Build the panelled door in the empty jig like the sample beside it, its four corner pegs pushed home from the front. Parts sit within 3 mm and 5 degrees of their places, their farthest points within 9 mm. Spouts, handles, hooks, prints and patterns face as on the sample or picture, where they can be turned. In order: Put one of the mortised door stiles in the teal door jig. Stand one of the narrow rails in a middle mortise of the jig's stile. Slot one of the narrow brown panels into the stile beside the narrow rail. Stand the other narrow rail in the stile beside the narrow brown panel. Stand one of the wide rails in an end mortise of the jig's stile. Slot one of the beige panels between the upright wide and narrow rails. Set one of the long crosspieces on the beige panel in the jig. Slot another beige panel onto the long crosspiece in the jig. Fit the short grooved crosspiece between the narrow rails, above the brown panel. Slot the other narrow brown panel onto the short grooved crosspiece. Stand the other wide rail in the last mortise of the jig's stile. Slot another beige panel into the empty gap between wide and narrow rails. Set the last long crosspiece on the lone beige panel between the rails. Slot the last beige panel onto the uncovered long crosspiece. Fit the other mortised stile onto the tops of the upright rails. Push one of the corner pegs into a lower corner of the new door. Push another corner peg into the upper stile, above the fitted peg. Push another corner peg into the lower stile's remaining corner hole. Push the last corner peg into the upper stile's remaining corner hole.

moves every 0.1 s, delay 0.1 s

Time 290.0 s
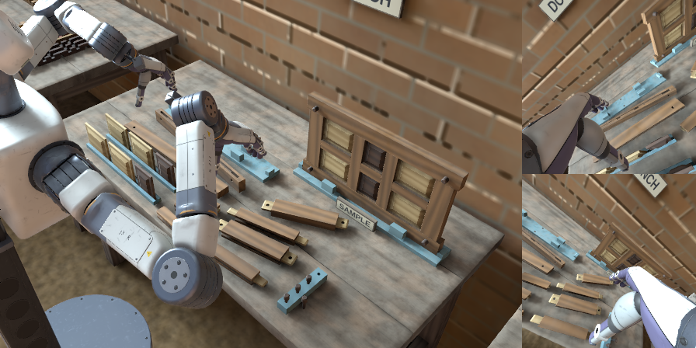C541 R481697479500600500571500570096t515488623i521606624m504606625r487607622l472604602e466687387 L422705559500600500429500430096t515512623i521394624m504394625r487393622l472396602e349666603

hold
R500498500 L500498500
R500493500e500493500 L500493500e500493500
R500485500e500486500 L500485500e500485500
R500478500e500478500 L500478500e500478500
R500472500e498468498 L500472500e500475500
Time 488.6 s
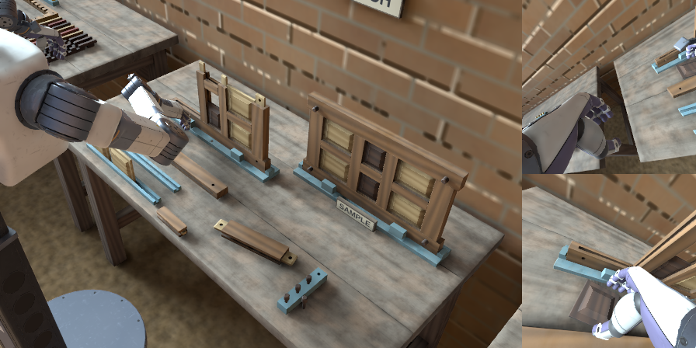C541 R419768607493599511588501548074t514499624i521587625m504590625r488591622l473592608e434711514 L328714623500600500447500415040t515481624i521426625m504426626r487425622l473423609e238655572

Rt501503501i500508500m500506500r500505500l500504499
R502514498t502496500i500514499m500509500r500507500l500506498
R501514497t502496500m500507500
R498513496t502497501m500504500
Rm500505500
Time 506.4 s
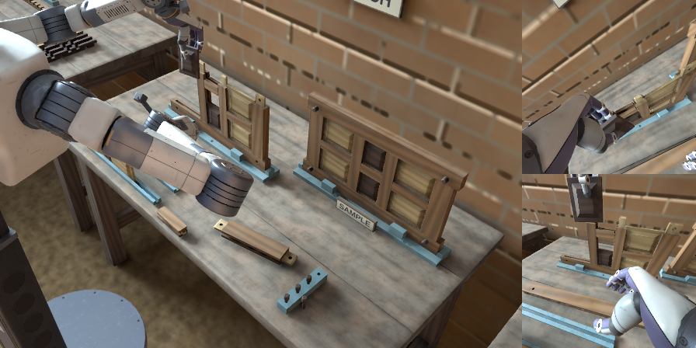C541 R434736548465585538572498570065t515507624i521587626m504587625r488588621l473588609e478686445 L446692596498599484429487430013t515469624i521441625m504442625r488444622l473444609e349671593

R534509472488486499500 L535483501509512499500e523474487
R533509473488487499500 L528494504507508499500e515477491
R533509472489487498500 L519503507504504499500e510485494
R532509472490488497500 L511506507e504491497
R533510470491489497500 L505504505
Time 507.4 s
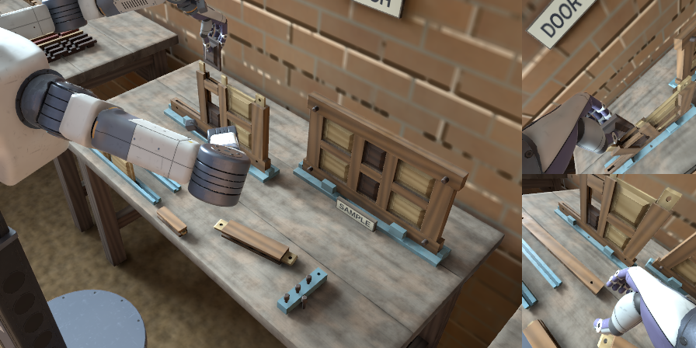C541 R467746518466594497542518589065t515507624i521587626m504587625r488588621l473588609e478660425 L461688598497600497419496441013t515469624i521441625m504442625r488444622l473444609e361658587

R533517456502499493500 L499500500
R534519453504501492500
R533520452506503492500
R531521454506503492500
R527522460506503493500
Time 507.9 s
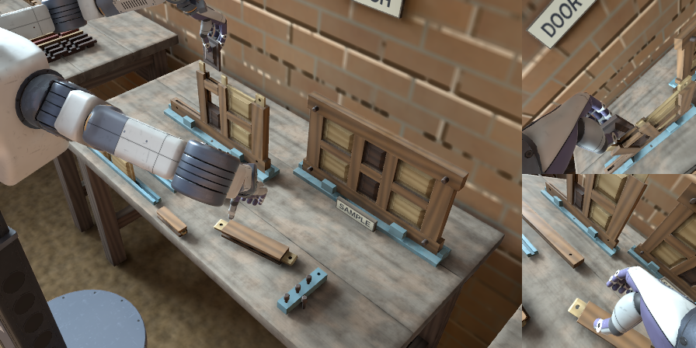C541 R484755497478597502545508589065t515507624i521587626m504587625r488588621l473588609e474651416 L461688598497600497419496441013t515469624i521441625m504442625r487443621l473444609e361658587

R521523469504502494500
R513520482
R506515493501501499500 Lt499489497m501504498r500501500
R501508500
hold
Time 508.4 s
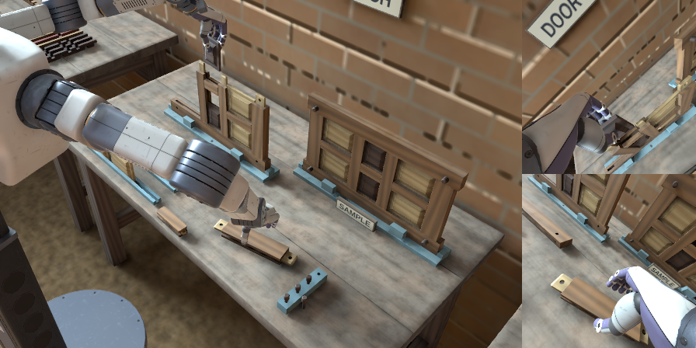C541 R491765486484598508547500588065t515507624i521587626m504587625r487588621l473588609e473651415 L461688598497600497419496441013t515469624i521441625m504442625r487442622l473444609e361658587

hold
hold
L501501500500498499500
L501503500501495499500e498496501
L500510500501495499500t500489497i499505498r500503499e498494503
L500514500501497500500e496495503
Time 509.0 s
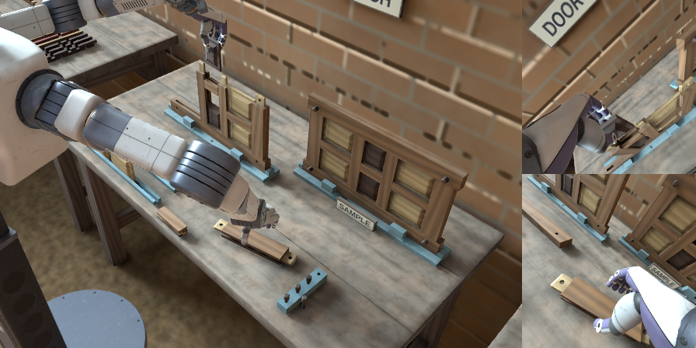C541 R491765486484598508547500588065t515507624i521587626m504587625r487588621l473588609e473651415 L461689598498600497421497439013t515469624i521441625m504442625r487442622l473444609e361658587

R500500499 L500518500e496497503
L500517500500499500500e499496502
L500514501e497496502
L500508500e499496501
L500503500e498497501
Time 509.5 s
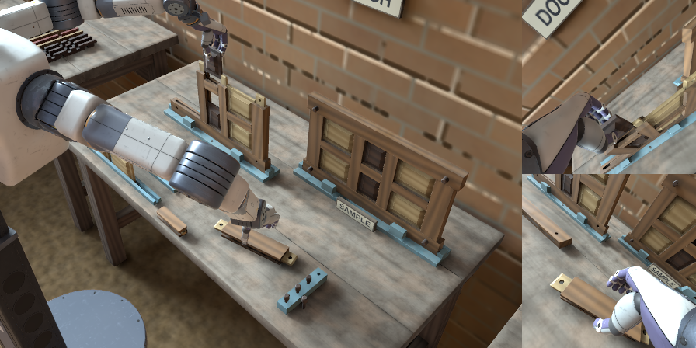C541 R491765486484598508547500588065t515507624i521587626m504587625r487588621l473588609e473651415 L461696598498600498423497436013t515469624i520441625m504442625r487443622l473444609e360656588

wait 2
L500500500
hold
L500500500500501501500
L500500500500503501500e500496500
L500500500499504501500e499495501
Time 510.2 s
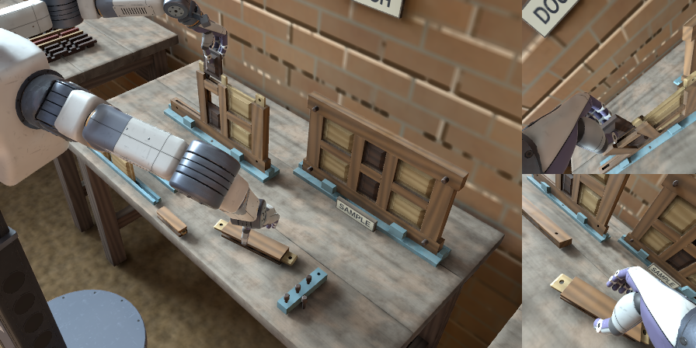C541 R491765486484598508547500588065t515507624i521587626m504587625r487588621l473588609e473651415 L461697598498600498423497436013t515469624i520441625m504442625r487443622l473444609e360655589

hold
hold
hold
hold
L500500499501500500500
L500502499
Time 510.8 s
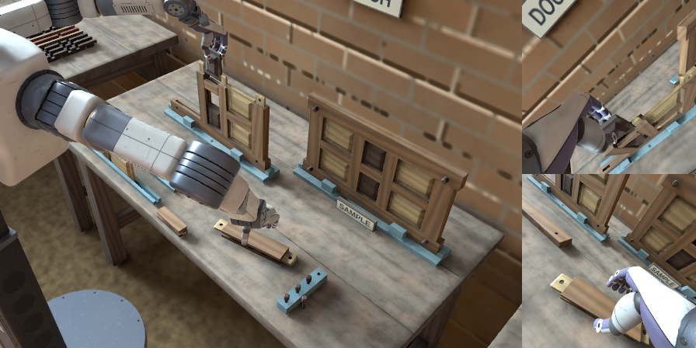C541 R491765486484598508547500588065t515507624i521587626m504587625r487588621l473588609e473651415 L461697598497600497421496439013t515469624i520441625m504442625r487443622l473444609e359654589

L500504499
L500506500
L500506500
L500505500
hold
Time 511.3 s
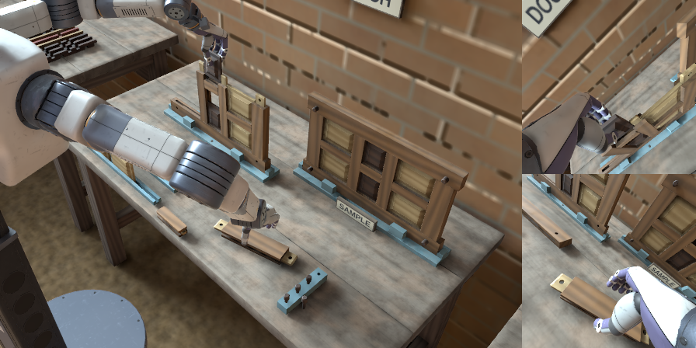C541 R491765486484598508547500588065t515507624i521587626m504587625r488588621l473588609e473651415 L461700598497600498421496439013t515469624i520441625m504442625r487443622l473444609e359655589

hold
L500500500
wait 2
L500502500t500481494i500509497m500506497r501503499
L500505500t501481494
L500509500t500494498i500503499m500502499r500501500
L500510500t500502500i500499500m500499500r499499500l500499500
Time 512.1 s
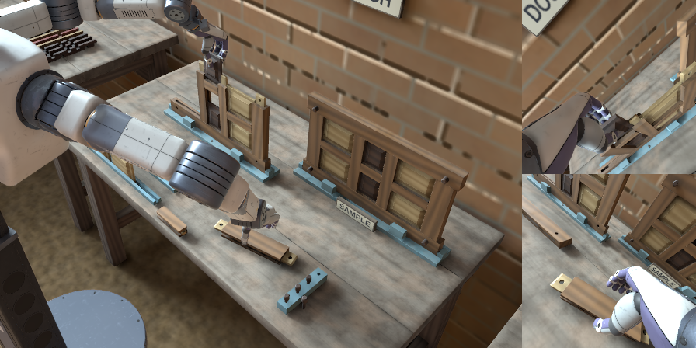C541 R491765486484598508547500588065t515507624i521587626m504587625r487588621l473588609e473651415 L461701598497600498421496439012t516468624i521441625m504442625r487443622l473444609e359656589

L500508499t499504500i500497500m500496500r499496500l500496500
Lt500505500i500495500m500495500r500496500l500494500
Lt500506500i500493500m500492500r501489500l500492500
Lt500503500l500492500
Ll500492500
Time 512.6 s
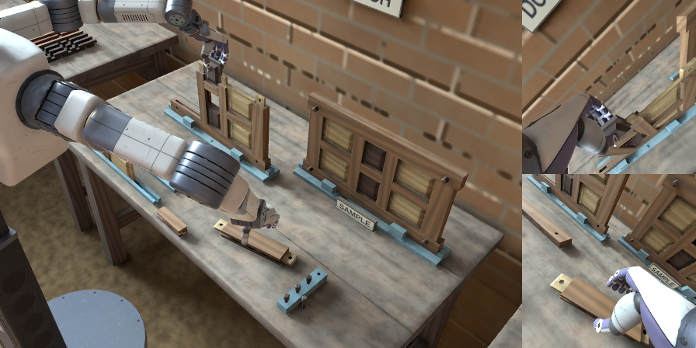C541 R491765486484598508547500588065t515507624i521587626m504587625r487588621l473588609e473651415 L461704598497600498421496439024t515474624i521435625m504436625r487437622l473438609e359657589

hold
hold
L500499500
L500496500501498500500
L500492500501495499500t500495500i500504500m500504500r500505500l499505500
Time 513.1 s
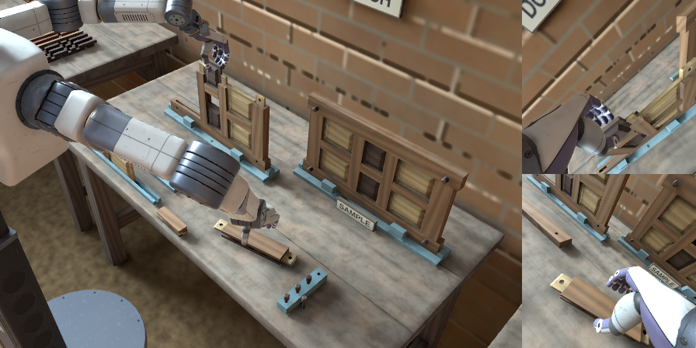C541 R491765486484598508547500588065t515507624i521587626m504587625r487588621l473588609e473651415 L461704598497600498421496439028t515475624i521432625m504432625r488431622l473430609e359657589

L499486499502492498500
L499483499502490497500i500504500m500504500r500505500l500505500
L499486499501492498500t500496500i500504500m500504500r500506500l500505500
L500494500i500504500m500504500r500505500l500505500
Lt500497500i500505500m500504500r500506500l500505500
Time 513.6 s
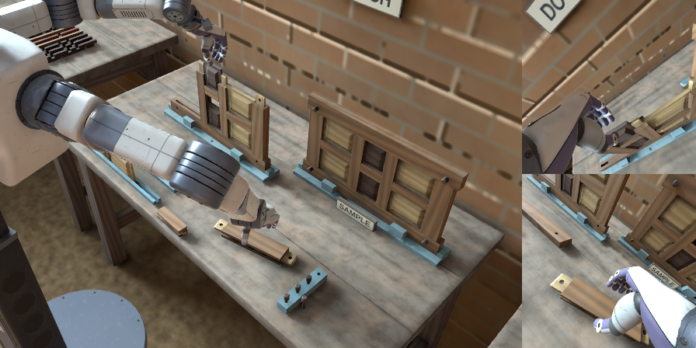C541 R491765486484598508547500588065t515507624i521587626m504587625r487588621l473588609e473651415 L461698598500600500429500430018t515470624i521437625m504437625r488437622l472436609e360654589

Lt500497500i500505500m500504500r500506500l500505500
Lt499496500i500505500m500504500r500506500l500505500
Li500505500m500504500r500506500l500505500
Lt500496500i500505500m500504500l500504500
Lt500496500i500505500m500504500l500503500
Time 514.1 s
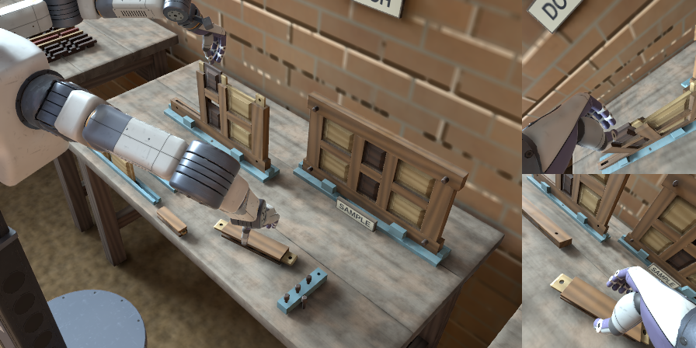C541 R491765486484598508547500588065t515507624i521587626m504587625r487588621l473588609e473651415 L461698598500600500429500429006t515465624i521444625m504444625r487447622l472444609e360654588

Lt500496500m500504500
Lt500496500m500503500
Lt500496500m500502500
Lt501493497i500505498m500502499
Lt502481492i499511495m500505497
